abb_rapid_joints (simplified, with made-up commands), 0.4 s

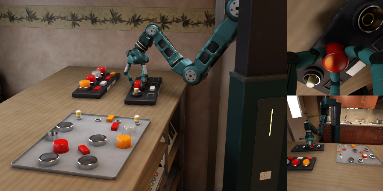R joints -42 27 109 22 -101 157, 388 330 903, -1 -1 -100, -23 -97 1, 42, tips 0 -28 152, 25 14 152, -27 16 152. Torso joints 626. Base. Camera -1273 780 1405, 91 -26 -31, -28 -96 -1
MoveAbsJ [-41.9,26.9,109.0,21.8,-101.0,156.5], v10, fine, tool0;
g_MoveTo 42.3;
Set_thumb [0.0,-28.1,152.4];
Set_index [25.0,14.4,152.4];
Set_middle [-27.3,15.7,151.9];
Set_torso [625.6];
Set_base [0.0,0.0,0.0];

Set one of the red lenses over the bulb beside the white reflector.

g_MoveTo 45.5;
Set_thumb [0.0,-30.1,152.5];
Set_index [26.6,15.8,153.0];
Set_middle [-28.8,17.1,152.3];
